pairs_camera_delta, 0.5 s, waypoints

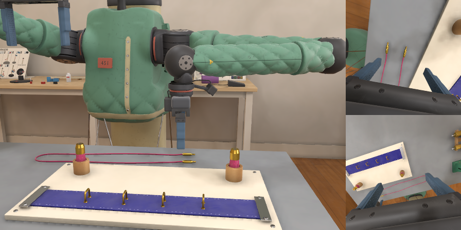R -277 -154 647, 0 97 23, -98 -4 17, 110. L 23 63 875, 1 97 23, -4 23 -97, 110. Camera 334, 0 -97 -23

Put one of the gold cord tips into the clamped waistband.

R: position x=-13 y=-24 z=+103 | L: position x=+1 y=+57 z=+14 rotation rx=+0.2 ry=+0.0 rz=+0.1 grip=-80
